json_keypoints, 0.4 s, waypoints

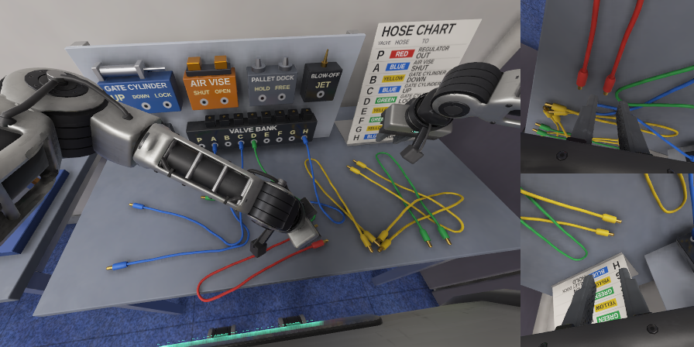R 449 -379 179, 47 -17 -87, 34 94 0, 30. L 293 -141 66, 17 -47 -86, 94 33 0, 25. Base. Head -7 52. Camera 114 -9 513, 61 -8 -79, -12 -99 0
{"right": {"points": [392.5, -358.6, 282.4, 440.5, -402.9, 178.7, 457.6, -355.5, 178.5]}, "left": {"points": [273.0, -84.5, 169.9, 314.2, -134.0, 66.3, 272.2, -148.7, 66.2]}, "base": [0.0, 0.0, 0.000], "head": [-0.122, 0.907]}

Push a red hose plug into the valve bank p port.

{"right": {"points": [392.6, -358.8, 282.3, 440.6, -403.1, 178.5, 457.6, -355.6, 178.3]}, "left": {"points": [277.4, -99.2, 132.5, 317.1, -150.3, 29.0, 274.8, -164.0, 29.1]}, "head": [-0.123, 0.904]}
